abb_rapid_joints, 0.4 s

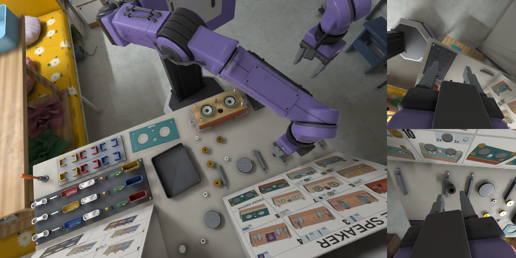R joints 114 -16 18 44 13 -83 47, 628 -23 82, 0 0 -100, 4 -100 0, 40. L joints 128 48 56 111 84 93 -62, 466 198 141, 0 0 -100, 100 5 0, 63. Torso joints 635. Base. Camera 643 -291 685, -36 11 -93, 54 83 -11
T_ROB_R: MoveAbsJ [114.0,-15.9,18.2,43.8,12.7,-83.1,47.4], vmax, fine, tool0;
T_ROB_R: g_MoveTo 39.7;
T_ROB_L: MoveAbsJ [128.3,48.1,55.6,111.2,84.0,93.2,-62.0], vmax, fine, tool0;
T_ROB_L: g_MoveTo 63.0;
Set_torso [635.5];
Set_base [0.0,0.0,0.0];

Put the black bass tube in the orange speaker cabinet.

T_ROB_R: MoveAbsJ [111.9,-16.0,17.5,44.1,11.6,-79.7,46.0], vmax, fine, tool0;
